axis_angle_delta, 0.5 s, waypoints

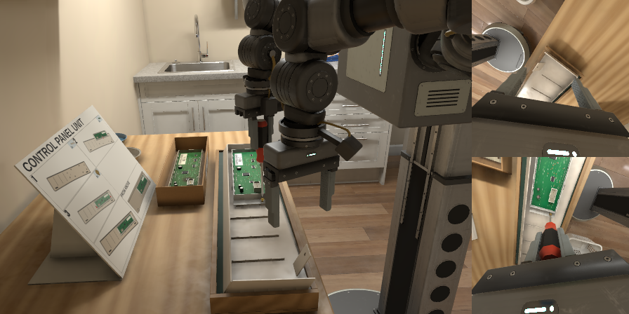R 407 61 209, -1 0 -100, -93 -38 1, 28. L 402 363 200, -2 1 -100, 95 30 -1, 91. Base. Camera 567 871 516, -11 -92 -38, -99 13 -3

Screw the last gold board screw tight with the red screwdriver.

right position: 0.1 0.1 0.0; rotation: 0.01 0.00 1.00 68.1; gripper: 0.0
left position: 0.0 0.0 0.1; rotation: -0.40 -0.20 -0.90 0.4; gripper: 9.1
